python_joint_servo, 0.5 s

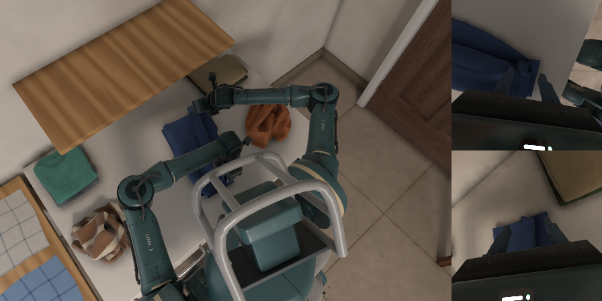R joints 77 58 -86 104 57 -56 71, 569 -263 853, 58 10 -81, -21 -94 -27, 67. L joints 94 -17 -102 84 -86 81 -4, 312 -162 836, 2 6 -100, -97 24 0, 50. Torso joints 317. Base. Camera 7 129 1891, 31 -30 -90, -68 -73 1
right.servo_j([1.347, 1.019, -1.510, 1.810, 1.000, -0.984, 1.242])
right.gripper.move(0.067)
left.servo_j([1.633, -0.303, -1.776, 1.459, -1.493, 1.422, -0.069])
left.gripper.move(0.050)
torso.move(0.317)
base.move(0.000, 0.000, 0.000)

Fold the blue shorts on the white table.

right.servo_j([1.475, 0.828, -1.585, 1.797, 0.985, -1.376, 1.309])
right.gripper.move(0.070)
left.servo_j([1.696, -0.173, -1.721, 1.643, -1.499, 1.415, -0.121])
left.gripper.move(0.056)
torso.move(0.318)
